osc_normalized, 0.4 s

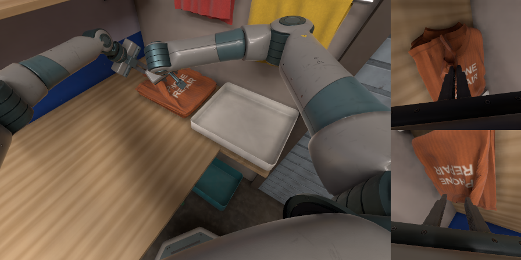R 756 -140 972, 69 -21 -69, -11 91 -39, 44. L 853 -68 940, 31 -56 -77, 37 -67 64, 5. Base. Head -20 52. Camera 128 -26 1405, 57 -21 -79, -34 -94 0

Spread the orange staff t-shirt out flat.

[0.040, 0.191, -0.011, -0.273, -0.001, 0.297, 0.31, 0.000, 0.000, 0.000, 0.000, 0.000, 0.000, 0.95, 0.000, 0.000, 0.000, 0.000, 0.000]
